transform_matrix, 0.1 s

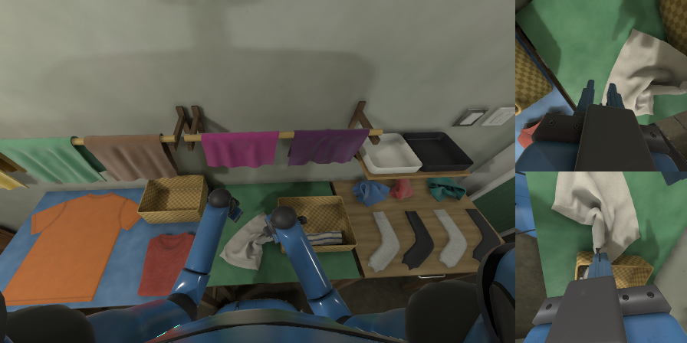R 398 -80 920, 18 7 -98, 92 35 19, 2. L 489 77 904, 21 -10 -97, -63 -77 -6, 26. Base. Head -3 52. Camera 106 -4 1684, 62 -3 -78, -5 -100 0
right matrix: -0.353 0.918 0.182 0.398 0.936 0.346 0.066 -0.080 -0.002 0.193 -0.981 0.920; gripper: 0.002
left matrix: 0.747 -0.630 0.213 0.489 -0.624 -0.775 -0.103 0.077 0.230 -0.057 -0.972 0.904; gripper: 0.026
base: 0.000 0.000 0.000
head: -0.053 0.900

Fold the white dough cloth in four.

right matrix: -0.413 0.894 0.177 0.396 0.911 0.407 0.069 -0.081 -0.010 0.189 -0.982 0.917; gripper: 0.000
left matrix: 0.736 -0.643 0.211 0.490 -0.637 -0.764 -0.105 0.075 0.229 -0.057 -0.972 0.902
